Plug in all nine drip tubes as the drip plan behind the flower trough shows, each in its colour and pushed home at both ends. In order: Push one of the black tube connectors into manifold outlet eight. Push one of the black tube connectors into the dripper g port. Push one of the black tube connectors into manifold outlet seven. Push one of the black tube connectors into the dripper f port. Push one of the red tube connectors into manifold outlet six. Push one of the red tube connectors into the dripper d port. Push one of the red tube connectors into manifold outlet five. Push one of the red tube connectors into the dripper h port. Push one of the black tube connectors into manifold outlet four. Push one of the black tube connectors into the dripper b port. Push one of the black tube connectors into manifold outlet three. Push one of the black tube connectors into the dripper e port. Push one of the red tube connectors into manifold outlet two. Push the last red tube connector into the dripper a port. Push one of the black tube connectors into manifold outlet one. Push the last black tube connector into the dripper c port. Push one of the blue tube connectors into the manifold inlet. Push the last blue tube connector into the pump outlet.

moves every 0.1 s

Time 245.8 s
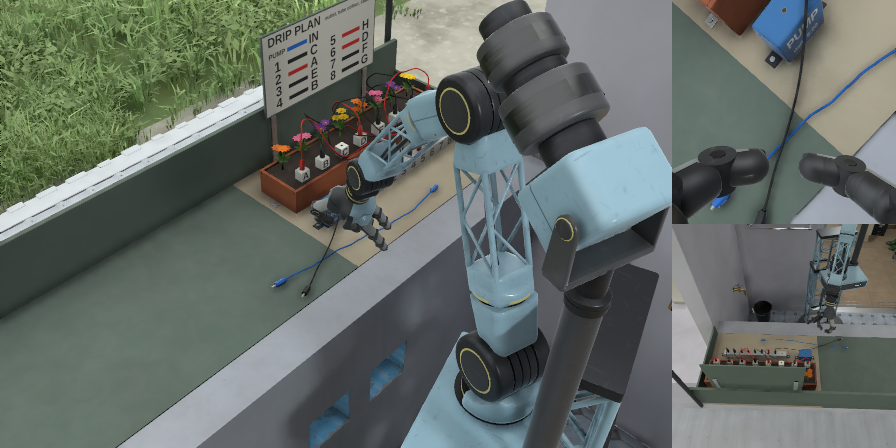C541 R501810600476590538595530490022t500476658i530624657m500522660r470624657e558663507

R471508462483507497500e482503499
R470511460482507496500
R467516457480508494500
R468524458478508492500
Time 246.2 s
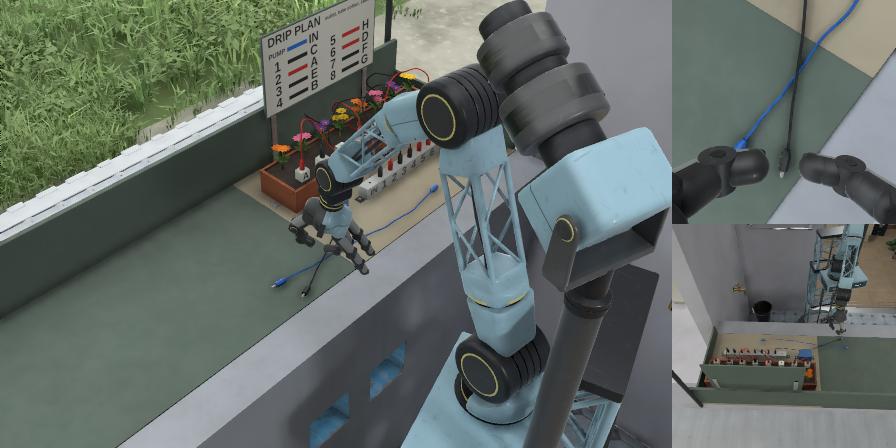C541 R489814583484597516594520472022t500476658i530624657m500522660r470624657e550665508

R475534470479507491500
R485538483483506492500
R493534494488504495500
R498525498493502498500
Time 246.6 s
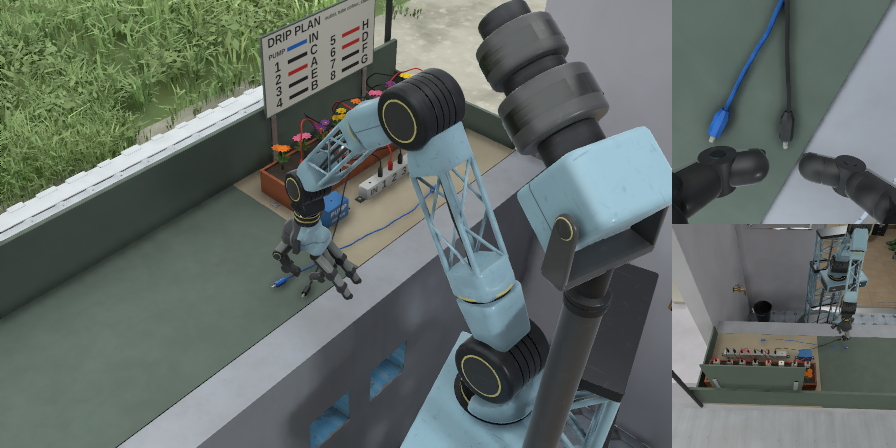C541 R482829574496600493592501461022t500476658i530624657m500522660r470624657e536673520

R500513500
hold
hold
hold
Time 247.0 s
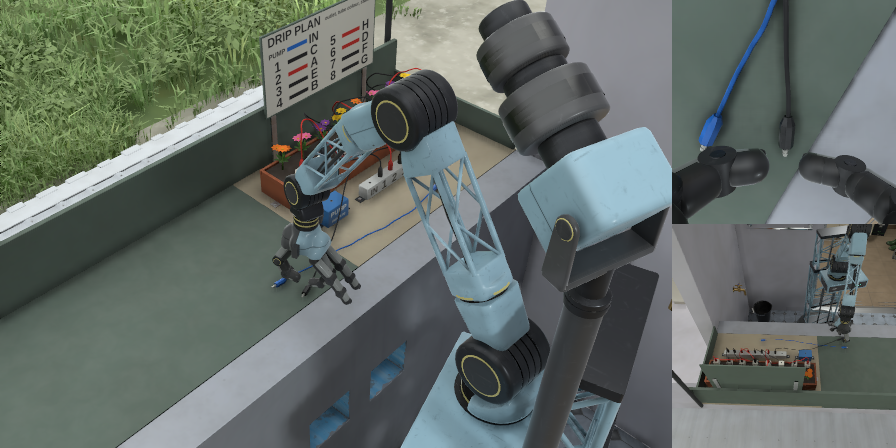C541 R482832574496599491592500461022t500476658i530624657m500522660r470624657e534675523

R503509506e501504510
R506517510500501500500
R505519508
R502514503
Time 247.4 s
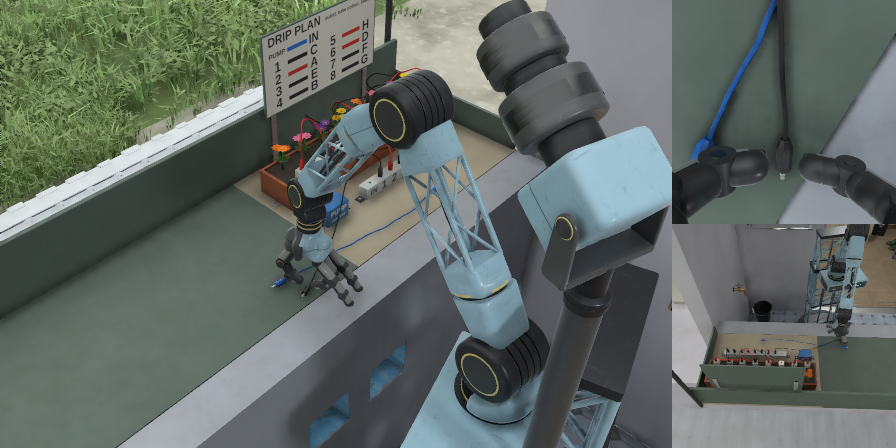C541 R483837577496599490592500460022t500476658i530624657m500522660r470624657e533678527

R500510499
R500508500
R500506500
R500504500
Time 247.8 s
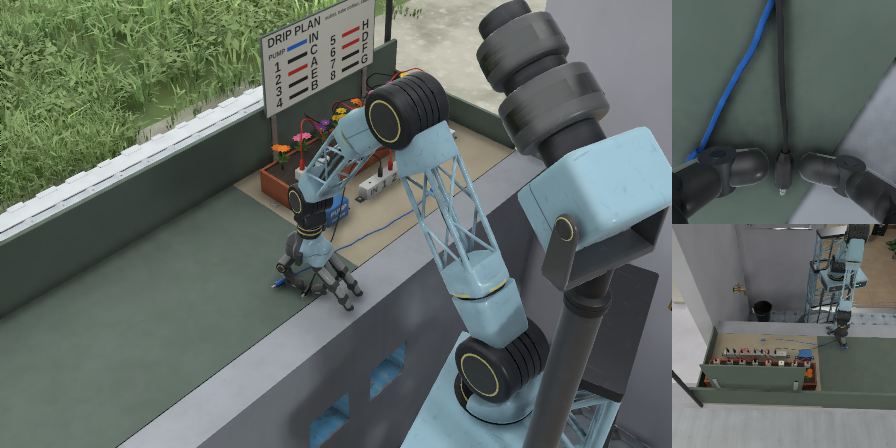C541 R483841576496599491592500460022t500476658i530624657m500522660r470624657e532680529

hold
R500501500
Rt500501500m500499500
Rt500505500m500496500
hold
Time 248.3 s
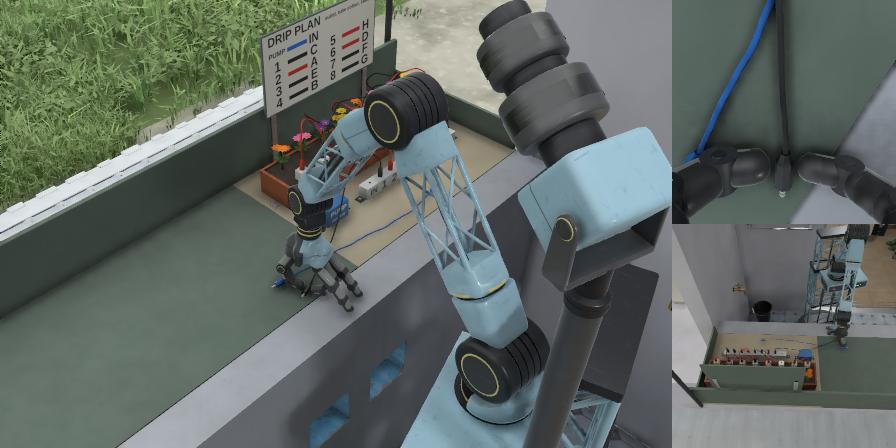C541 R483841576496599491592500460018t500479658i530625657m500520660r470624657e531680529

Rm500496500
Rt500503500m500496500
Rt500503500m500496500
Rm500501500
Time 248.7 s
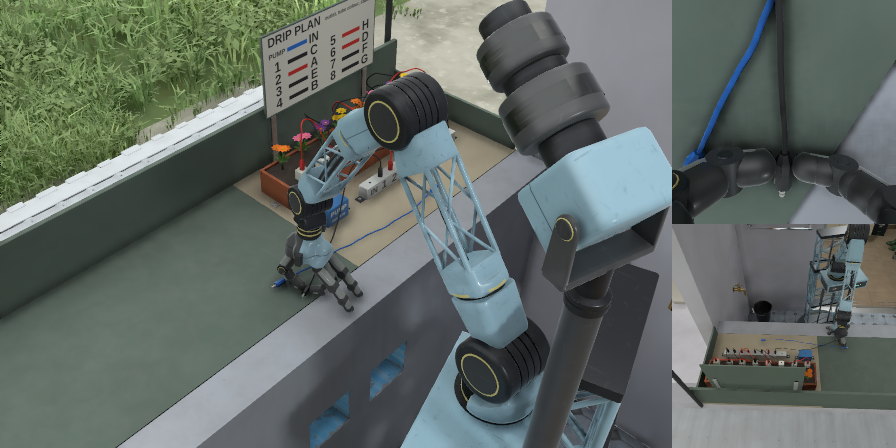C541 R483841576496599491592500460011t500482658i530625657m500516660r470624657e531680529

Rt500504498i500497503m500492496r500497503
Rt500510493i500493506m500482489r500494505
Rt500514490m500474483r500493506
Ri500493506m500476485r500492506
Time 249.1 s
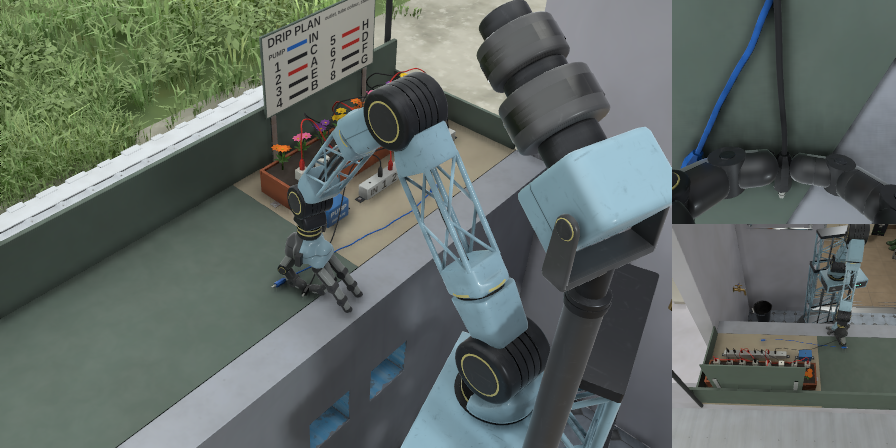C541 R484841576496599491592500460007t500484656i530623659m500514658r470619662e531680529

Rt500515491i500492506m500475485r500492506
Rm500476486r500492506
Rr500492505
Ri500492506m500476485r500492505
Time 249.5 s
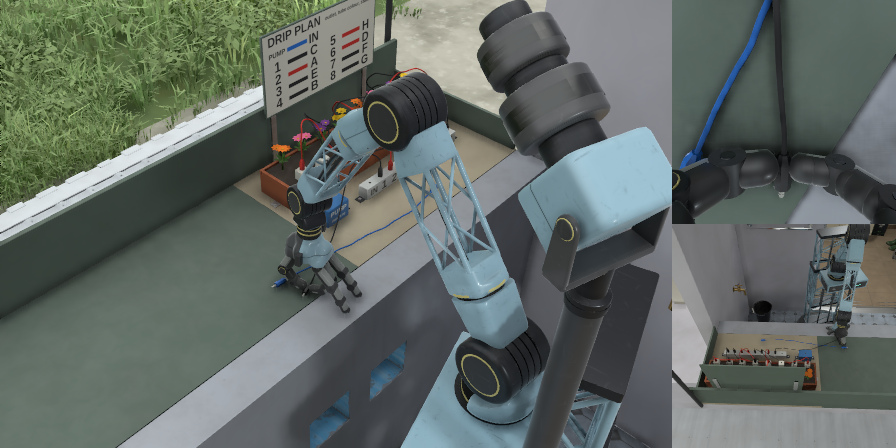C541 R484841576497599490592499460007t500484657i530621660m500514658r470613666e531680529

R499500501r500492505
R500491503i500492506r500492505
R501479506502500502500
R504463509506498504500i500492505r500492505
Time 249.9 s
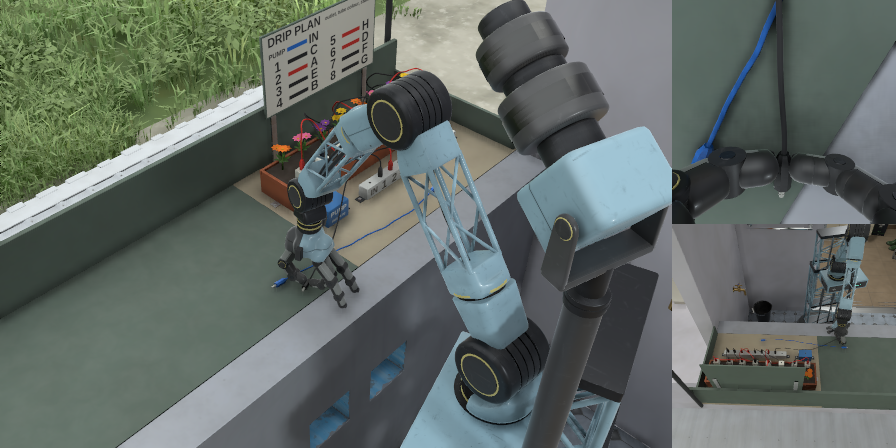C541 R484835578496600492592501460007t500484657i530613666m500514658r470605671e533678527

R505451511510496505500i500492505r500492504
R503442515512494506500i500492505r500491504
R499439520513493506500i500492505r500493503
R493439527514493506500i500492505e529481469
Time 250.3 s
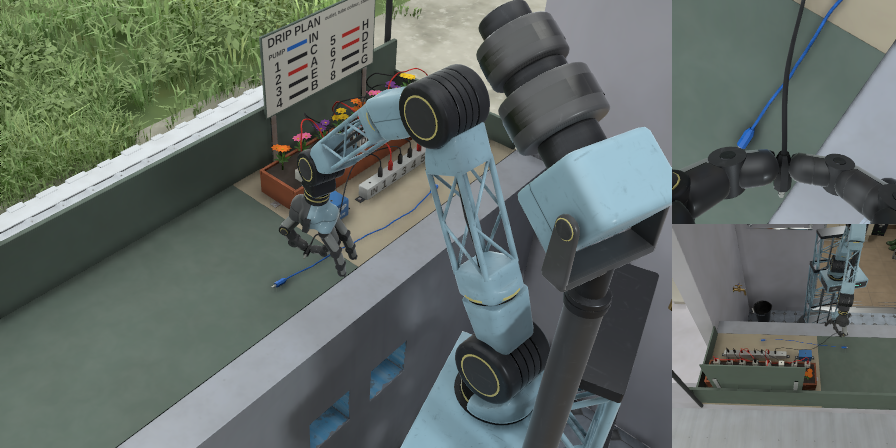C541 R485811586487599509594515470007t500484657i530604671m500514658r470596675e545667512

R488442530515493505500i500492504e523486476
R483445533515493505500i500492504
R480448536515493504500
R479450538516492504500
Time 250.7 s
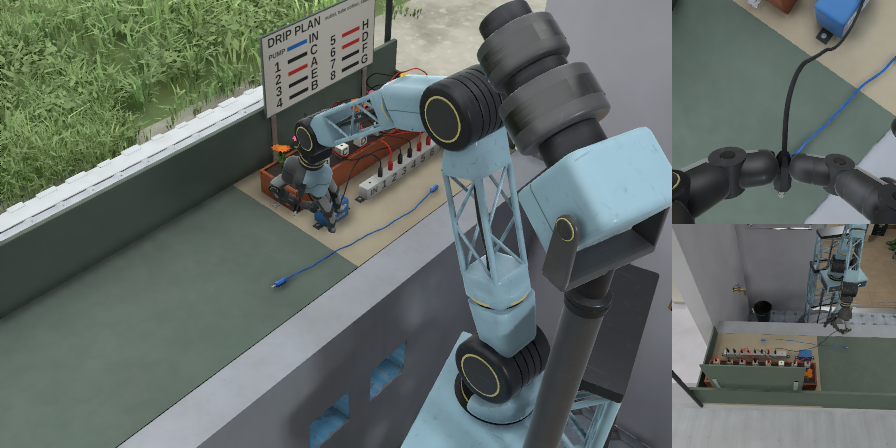C541 R477788601479594528595526485007t500484657i530596676m500514658r470595676e552663504

R480452541517492504500
R487455545517492503500
R494461551517492502500
R505471557517493502500
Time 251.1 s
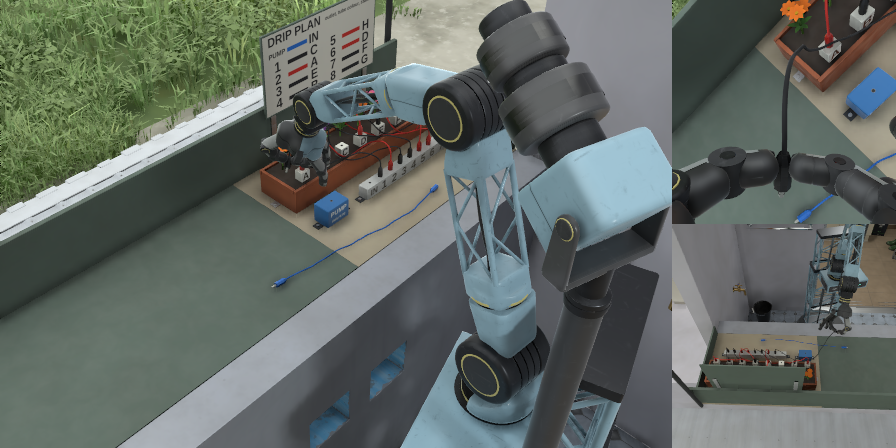C541 R473770621472584546595530504007t500484657i530595676m500514658r470595676e554662504

R517480559518493502500
R528490558519493501500
R535499556519494500500
R534506550518496500500
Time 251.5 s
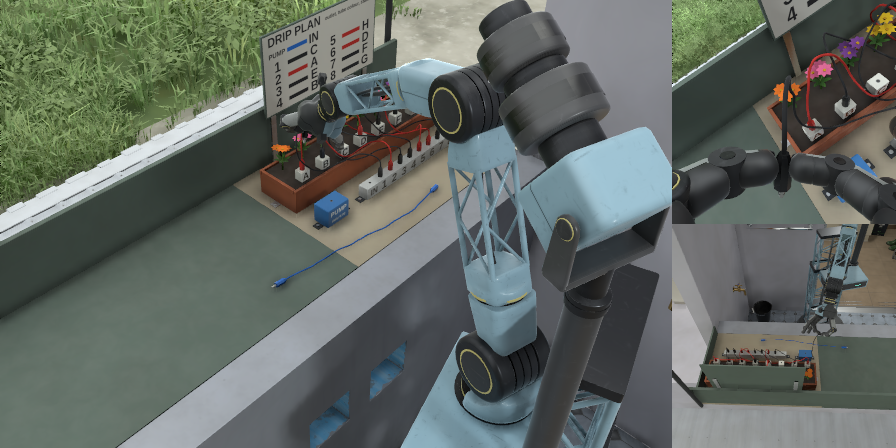C541 R484766645466570563594527520007t500484657i530595676m500514658r470595676e556664510

R531509544516497500500
R529510541516497500500
R530513548518497500500
R530518556521497499500
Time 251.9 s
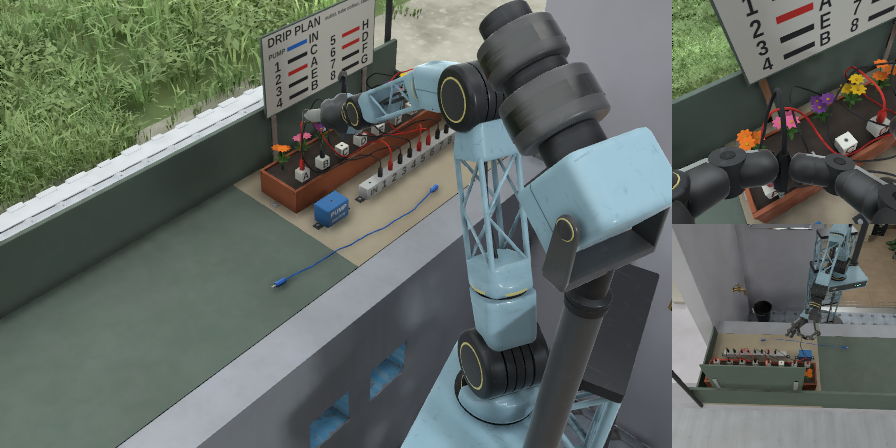C541 R496770665464554576593520531007t500484657i530595676m500514658r470595676e562667522

R525524559522497499500
R519528557522498500500
R514532550521499501500
R510535543520499501500
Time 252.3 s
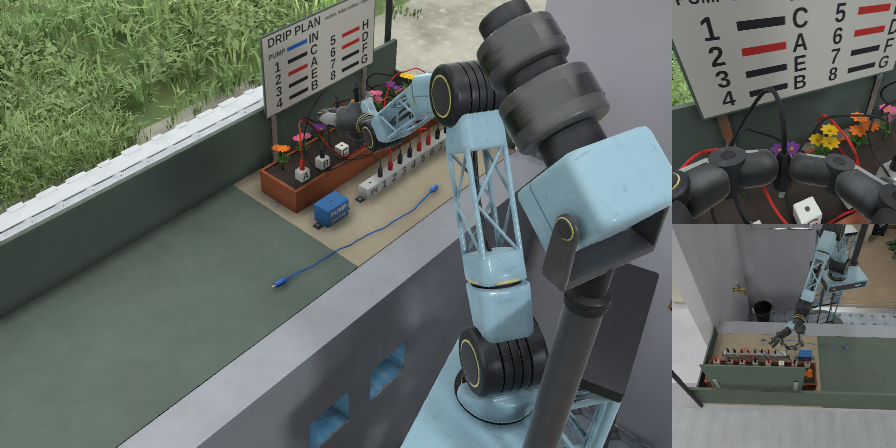C541 R504780688461530587592508538007t500484657i530595676m500514658r470595676e561680544

R506540532519499501500
R505547521517500501500
R503546510513500501500e484541537
R501536503
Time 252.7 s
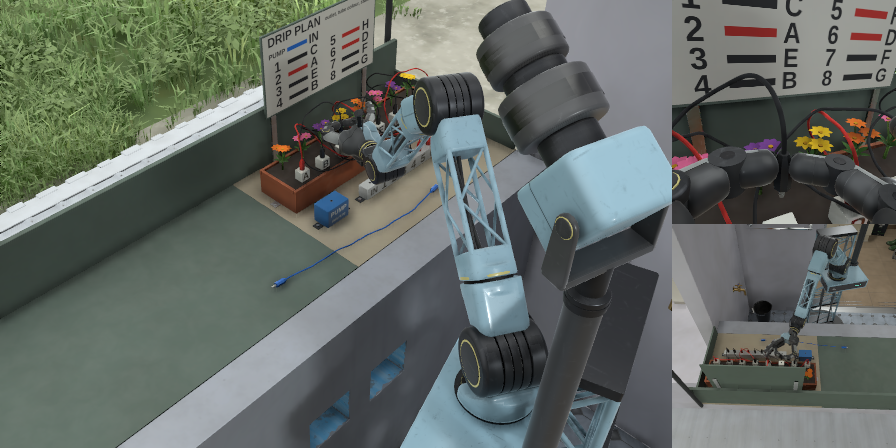C541 R506797696460511591592500540007t500484657i530595676m500514658r470595676e556697563

R500522499
hold
hold
hold
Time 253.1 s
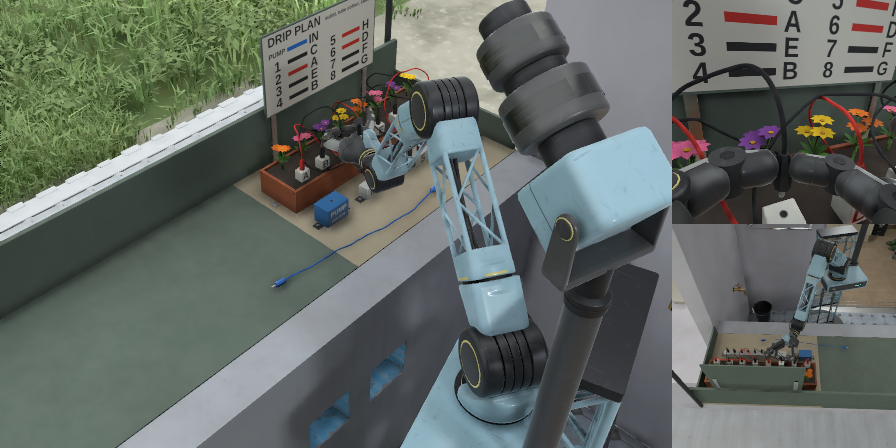C541 R505801696460510591592500540007t500484657i530595676m500514658r470595676e555701566

R500502499
R502506499
R503510499501501500500t500516491i500499500m500474484
R503511499
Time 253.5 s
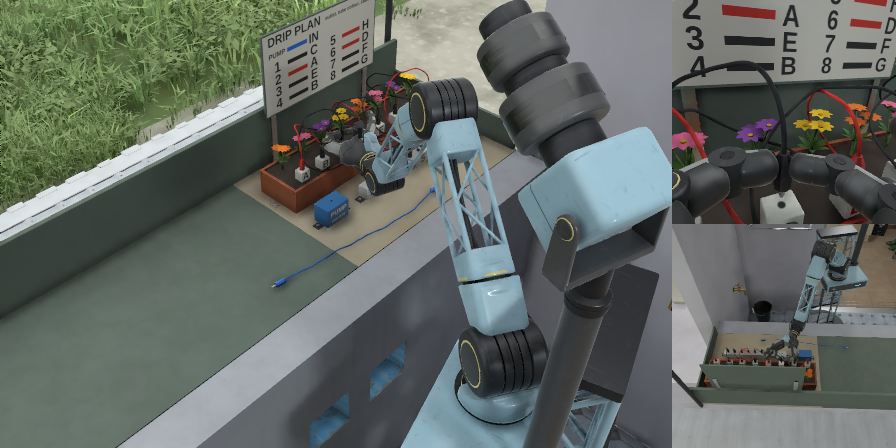C541 R506803696461510592592500539007t500484657i530595676m500514659r470595676e554702567

R501509499
R501506499
R500506500
R499506500
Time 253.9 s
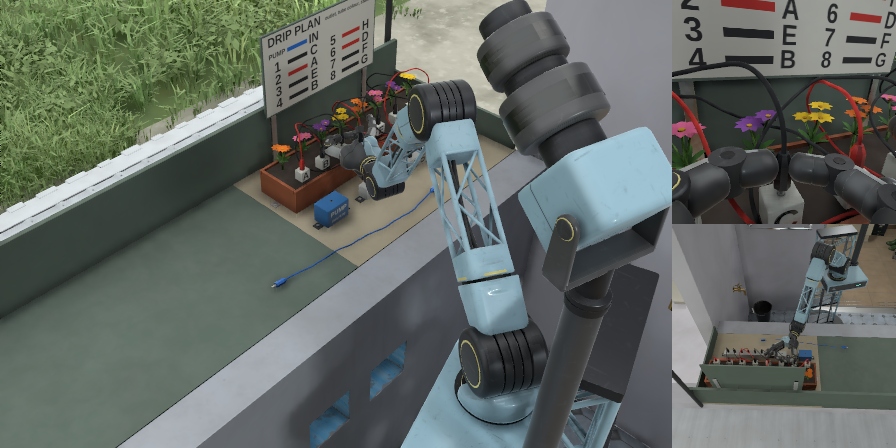C541 R507806695461510592592500539006t500484657i530594676m500513659r470595676e554704569

R499506500
hold
hold
hold
R499506500
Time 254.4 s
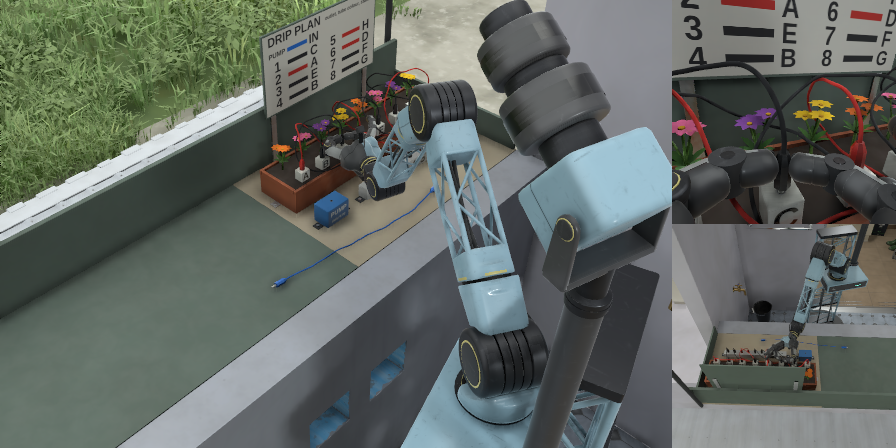C541 R507806695461510591592501540006t500484657i530594676m500513659r470595676e554705569

R499508500
hold
hold
hold
R499509501500497499500
